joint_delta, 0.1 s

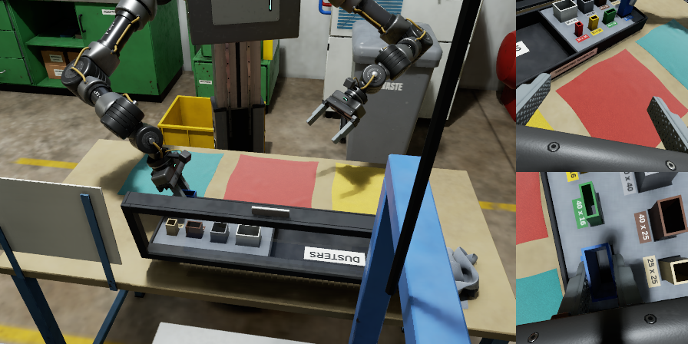R joints 47 40 -55 83 -70 -14 46, 547 -251 104, 14 40 -91, 94 -35 -1, 24. L joints 30 53 -43 119 -48 -6 56, 457 167 219, 28 -77 -57, -94 -34 0, 110. Torso joints 937. Base. Camera 1501 -243 884, -79 16 -60, 20 98 0

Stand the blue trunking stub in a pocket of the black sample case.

R498498499495504500495497 B500500500
